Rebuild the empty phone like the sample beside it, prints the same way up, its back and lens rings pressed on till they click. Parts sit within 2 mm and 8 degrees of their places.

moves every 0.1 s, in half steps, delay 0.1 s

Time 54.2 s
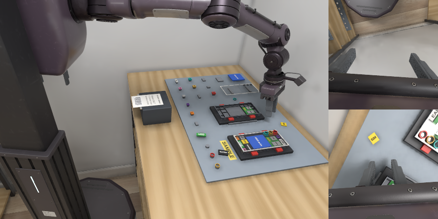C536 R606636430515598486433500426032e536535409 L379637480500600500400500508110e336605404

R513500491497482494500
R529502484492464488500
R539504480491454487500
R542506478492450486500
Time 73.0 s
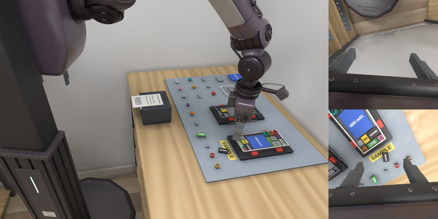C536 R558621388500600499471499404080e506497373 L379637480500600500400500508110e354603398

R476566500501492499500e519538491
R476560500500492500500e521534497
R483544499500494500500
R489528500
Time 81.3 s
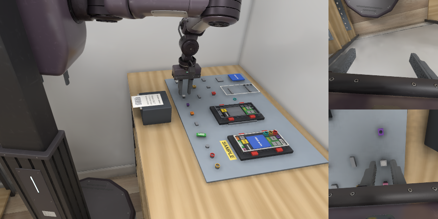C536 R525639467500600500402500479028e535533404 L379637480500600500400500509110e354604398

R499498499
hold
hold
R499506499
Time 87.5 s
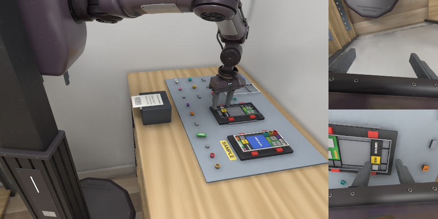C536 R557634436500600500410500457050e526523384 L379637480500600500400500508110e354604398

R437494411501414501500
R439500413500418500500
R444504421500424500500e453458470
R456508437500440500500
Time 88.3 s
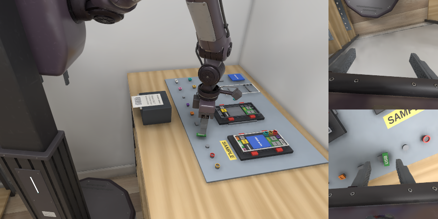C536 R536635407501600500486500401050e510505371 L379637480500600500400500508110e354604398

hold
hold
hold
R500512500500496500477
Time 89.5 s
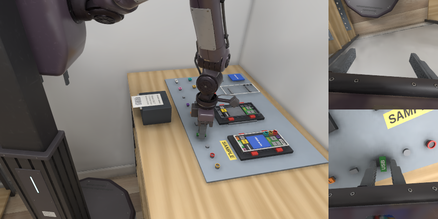C536 R536642406500600500492500400027e514508374 L379637480500600500400500508110e354604398

R497498500500500500483
hold
hold
hold
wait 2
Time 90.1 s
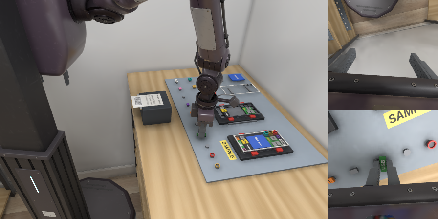C536 R536642406500600500492500400012e514508374 L379637480500600500400500508110e354604398

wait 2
R499490499
R501480501500502500500
R508476512500516500500
R517476525500532500500
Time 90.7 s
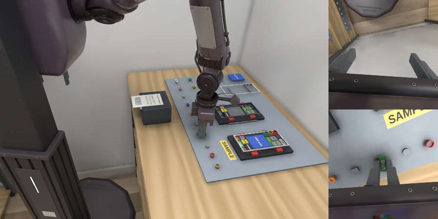C536 R536640406500600500491500400012e513506374 L379637480500600500400500509110e354604398

R529480544500552500500
R541484560500570500500e522534504
R548486570500582500500e532546514
R551490573500586500500e536546521
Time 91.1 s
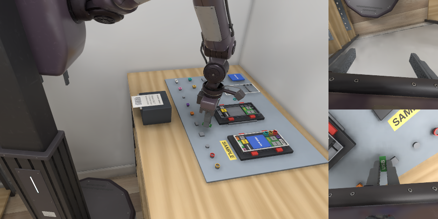C536 R543636415500600500455500411012e515510374 L379637480500600500400500508110e354603398

R548494570500584500500e538546530
R543498564499578499500e537542534
R533502551499562499500
R525504536500546500500
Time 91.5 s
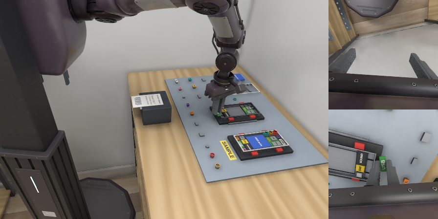C536 R554635430500600500411500454012e523520380 L379637480500600500400500508110e354603398

R515506522501530499500
R508508512501518499500
R503512503
R500514500
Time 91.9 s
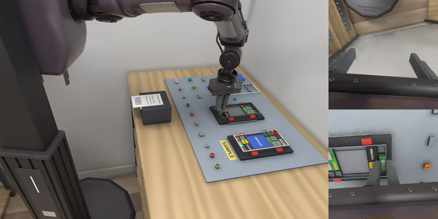C536 R558637436500600500402500479012e526524384 L379637480500600500400500508110e354603398

R499508499
R497502497
hold
hold
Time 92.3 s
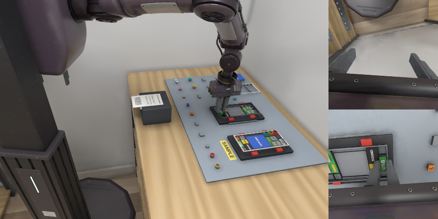C536 R558639437500600500402500479012e527524386 L379637480500600500400500508110e354603398

hold
hold
R499498499500500500517
hold
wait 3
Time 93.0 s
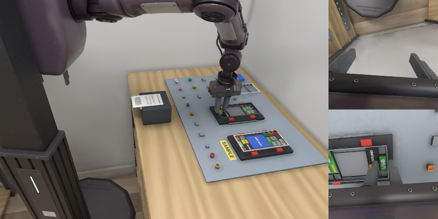C536 R558639437500600500402500479027e527524386 L379637480500600500400500508110e354603398

hold
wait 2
R499490499
R496482498500500500497
R482482498
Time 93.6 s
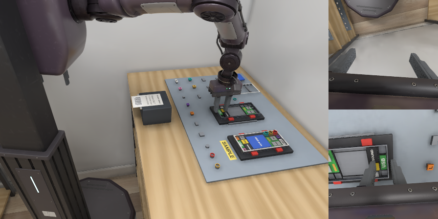C536 R558638437500600500402500479029e527524385 L379637480500600500400500508110e354603398

R465486500
R443492500
R426496500e487498480
R421502500500502500500e488502481
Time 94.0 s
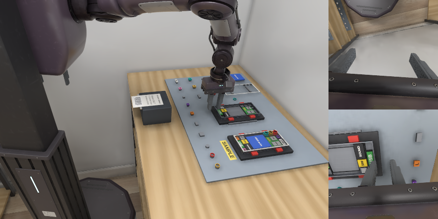C536 R549635437500600500402500479026e525522382 L379637480500600500400500508110e354603398

R422506498
R435510500
R452512501
R470510500
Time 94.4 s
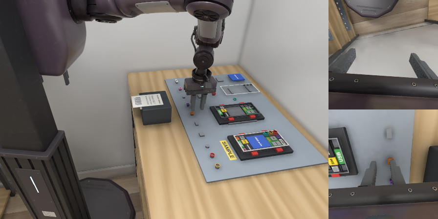C536 R534637437500600500402500480026e523522379 L379637480500600500400500508110e354604398

R480508499
R490506498
hold
hold
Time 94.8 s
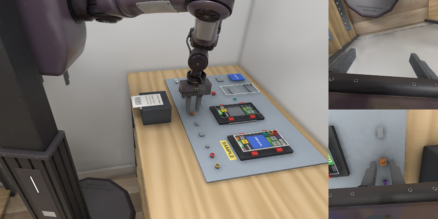C536 R531639437500600500402500480026e524522380 L379637480500600500400500509110e354604398

hold
R499504499
R499510499
R499512499500498500500
R497510500
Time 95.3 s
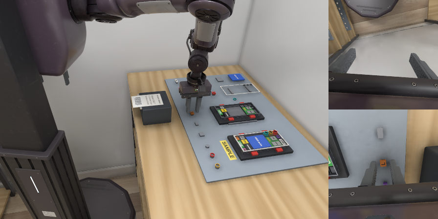C536 R531640437500600500402500480026e524523381 L379637480500600500400500508110e354604398

hold
R499500499
R499498499500500500484
hold
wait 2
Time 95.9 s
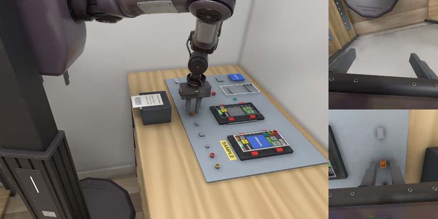C536 R531642437500600500402500479026e525523382 L379637480500600500400500508110e354604398

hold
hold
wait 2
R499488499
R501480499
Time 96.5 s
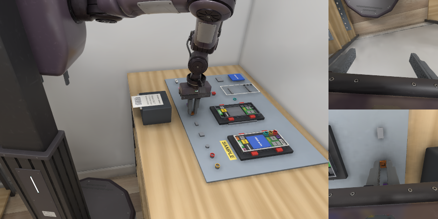C536 R531642437500600500402500479012e525523382 L379637480500600500400500508110e354604398

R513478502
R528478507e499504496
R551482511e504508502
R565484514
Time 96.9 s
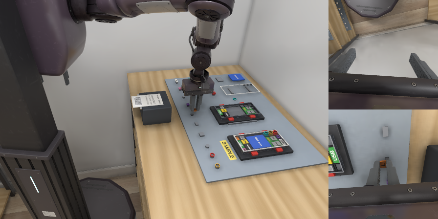C536 R534638438500600500402500479012e524523380 L379637480500600500400500508110e354604398

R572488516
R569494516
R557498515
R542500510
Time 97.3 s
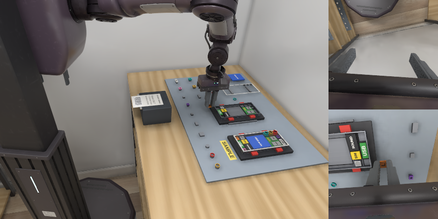C536 R549636442499600500402499479013e527524385 L379637480500600500400500509110e354603398

R525502504500502497500
R514506501
R504510499
R500514497
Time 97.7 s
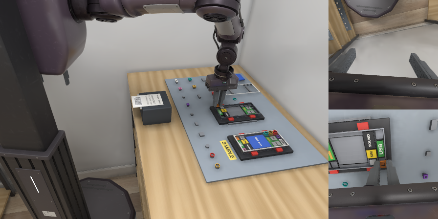C536 R556637443500600500402500480012e529525388 L379637480500600500400500508110e354603398

R499508499
R499502499
hold
hold
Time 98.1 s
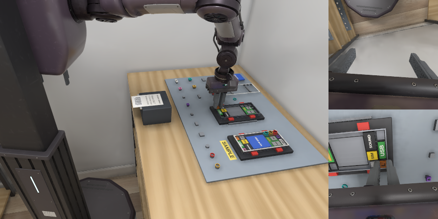C536 R557639443500600500402500480012e529526390 L379637480500600500400500508110e354603398

hold
hold
hold
R497498497
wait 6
R497496500
hold
R499498499
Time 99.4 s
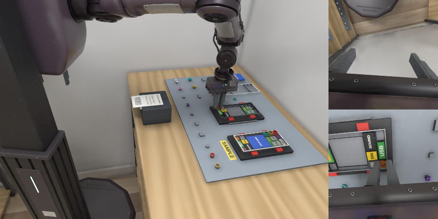C536 R557639443500600500402500480012e529526389 L379637480500600500400500509110e354603398

hold
hold
R499498499500500500517
hold
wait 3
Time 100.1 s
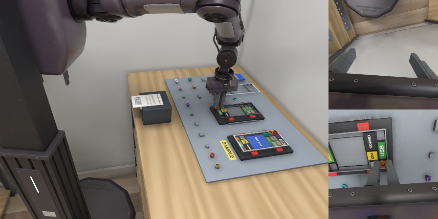C536 R557639443500600500402500480016e529526390 L379637480500600500400500508110e354603398

hold
hold
hold
R499490499
R496482501
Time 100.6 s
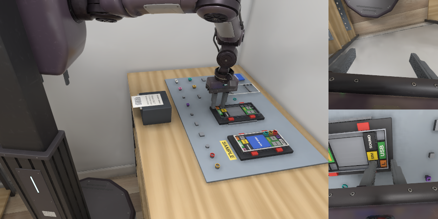C536 R557639443500600500402500480029e529526390 L379637480500600500400500508110e354603398

R485478511500500500497
R473478527e501506501
R457482545e507514510
R444486560
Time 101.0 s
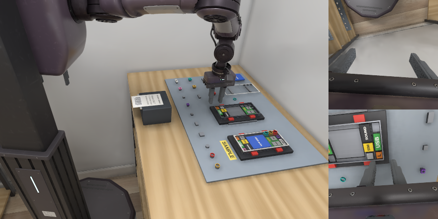C536 R553634448500600500402500480029e529526389 L379637480500600500400500509110e354603398

R436492570
R430496575
R429502576
R430506575
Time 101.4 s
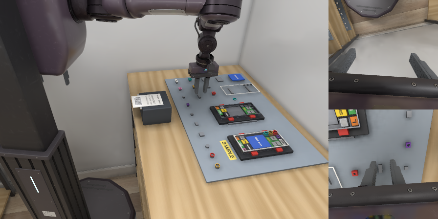C536 R539633463500600499402500480026e532529397 L379637480500600500400500508110e354603398

R433510569
R439512564
R451514550
R463514537
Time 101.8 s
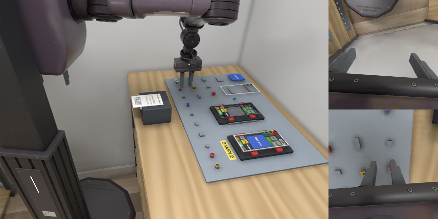C536 R525636479500600499402500480026e536535412 L379637480500600500400500508110e354603398

R476512522
R485512511
R493508504
hold
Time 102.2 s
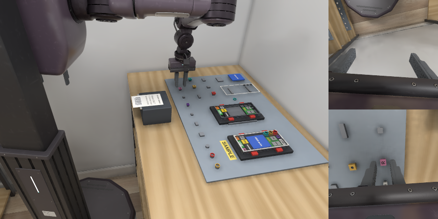C536 R521639483500600499402500480026e536538419 L379637480500600500400500509110e353603398

hold
hold
R499504499
R499512499
R499512499
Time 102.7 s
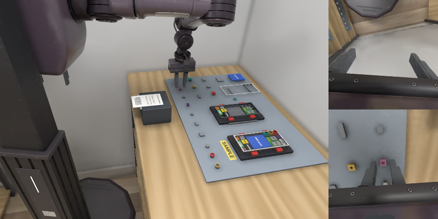C536 R521640484500600500402500480026e536538420 L379637480500600500400500509110e354603398

R499508499
R499504499
hold
hold
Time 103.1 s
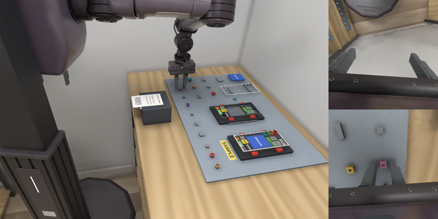C536 R521642484500600499402500480026e536538420 L379637480500600500400500508110e354603398

R499498499501500501484
hold
hold
hold
hold
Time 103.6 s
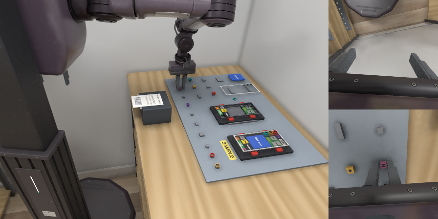C536 R521642484499600500402499480012e536538420 L379637480500600500400500508110e354603398

hold
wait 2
R497488500
R499478496
R508474482
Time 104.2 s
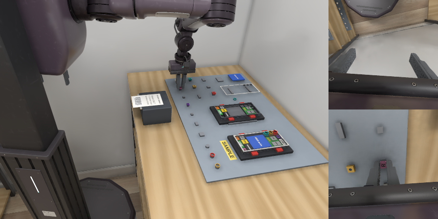C536 R521641484499600500402499480012e536538420 L379637480500600500400500508110e354603398

R520474468
R533476448
R547478430
R554482420e486478423
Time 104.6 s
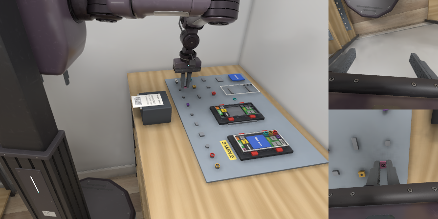C536 R527636475500600500402500480012e536534411 L379637480500600500400500508110e354603398

R557486415
R559490413
R557494412499500499500
R559496413
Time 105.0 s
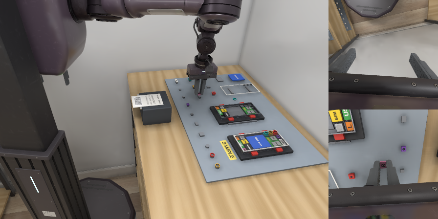C536 R540633456500600500402500480012e532529394 L379637480500600500400500509110e354603398

R559498413
R554502417
R551504426e483492472
R541506441
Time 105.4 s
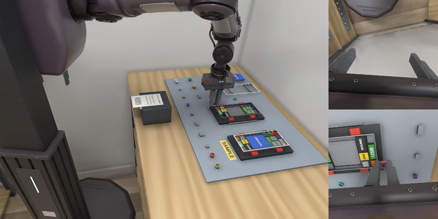C536 R552633440500600500402500480012e526523384 L379637480500600500400500508110e354603398

R527510456
R517510471
R509510483
R503514492
